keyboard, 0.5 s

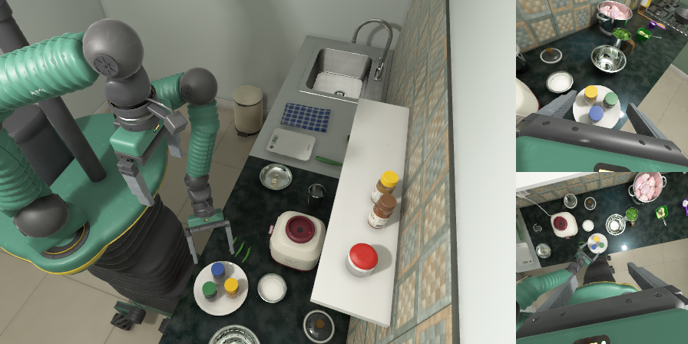R -185 492 380, 0 100 0, -30 0 -95, 110. L -148 1008 445, 17 77 -62, -96 0 -27, 110. Camera 1221, 0 79 62, 100 0 0

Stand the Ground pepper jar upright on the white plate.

esc
